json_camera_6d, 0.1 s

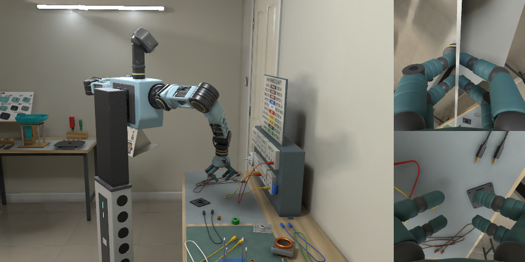R 110 238 1659, -4 96 28, -96 4 -28, 31, tips 19 -24 109, 19 23 109, -19 24 109, -19 -24 109. L -444 -131 2303, -21 98 5, 77 13 62, 0, tips 18 4 129, 19 -8 129, -19 -9 130, -19 3 129. Base. Camera 713, 1 -98 -21
{"right": {"position": [0.110, 0.238, 1.659], "rotation": [0.286, 0.275, -0.918, -0.958, 0.045, -0.285], "gripper": 0.031, "thumb": [0.019, -0.024, 0.109], "index": [0.019, 0.023, 0.109], "middle": [-0.019, 0.024, 0.109], "ring": [-0.019, -0.024, 0.109]}, "left": {"position": [-0.444, -0.131, 2.303], "rotation": [-0.599, -0.168, 0.783, 0.773, 0.133, 0.620], "gripper": 0.000, "thumb": [0.018, 0.004, 0.129], "index": [0.019, -0.008, 0.129], "middle": [-0.019, -0.009, 0.130], "ring": [-0.019, 0.003, 0.129]}, "base": [0.000, 0.000, 0.000]}

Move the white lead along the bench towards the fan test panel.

{"right": {"position": [0.100, 0.248, 1.616], "rotation": [0.704, 0.228, -0.673, -0.707, 0.135, -0.694], "gripper": 0.031, "thumb": [0.019, -0.023, 0.109], "index": [0.019, 0.023, 0.109], "middle": [-0.019, 0.023, 0.109], "ring": [-0.019, -0.023, 0.109]}, "left": {"position": [-0.444, -0.132, 2.303], "rotation": [-0.599, -0.170, 0.782, 0.773, 0.133, 0.621], "gripper": 0.000, "thumb": [0.019, -0.014, 0.118], "index": [0.019, 0.025, 0.103], "middle": [-0.018, 0.029, 0.098], "ring": [-0.019, -0.031, 0.102]}, "base": [0.000, 0.000, 0.000]}
